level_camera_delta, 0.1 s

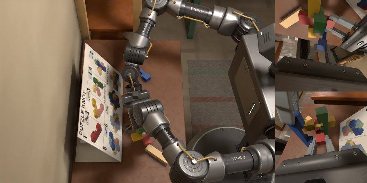R 26 1525 729, 19 67 -72, -94 -9 -33, 27. L 86 1451 702, 30 87 39, -29 -31 91, 27. Base. Camera 2440, 1 87 50, 100 -1 0

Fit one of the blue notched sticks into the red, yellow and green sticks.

R500500500500500500473 L501501497500500500474 B500500500
